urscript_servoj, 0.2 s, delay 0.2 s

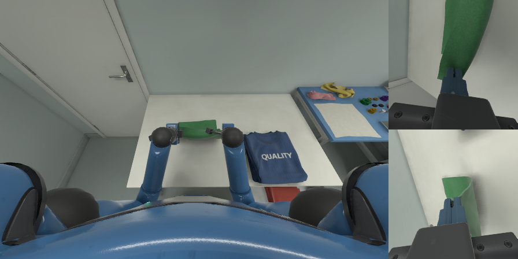R joints -17 -4 139 -18 -101 100, 464 -168 1042, 59 -13 -79, -80 -1 -60, 4. L joints -22 -2 138 -6 -99 -73, 462 84 1044, 59 -13 -80, -80 -1 -59, 2. Torso joints 720. Base. Head 0 57. Camera 100 0 1632, 54 0 -84, 0 -100 0
servoj([-0.2976, -0.0653, 2.4288, -0.3112, -1.7655, 1.7504]) # right
rq_move(245) # right
servoj([-0.3844, -0.0402, 2.4109, -0.0991, -1.7260, -1.2707]) # left
rq_move(250) # left
set_torso([0.720])
set_base([0.000, 0.000, 0.0000])
set_head([-0.0003, 0.9995])

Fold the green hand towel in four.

servoj([-0.3271, -0.1691, 2.4626, -0.2971, -1.8225, 1.7826]) # right
rq_move(255) # right
servoj([-0.4266, -0.1446, 2.4454, -0.0859, -1.7687, -1.2110]) # left
rq_move(255) # left
set_base([0.000, 0.000, 0.0002])
set_head([0.0025, 1.0000])
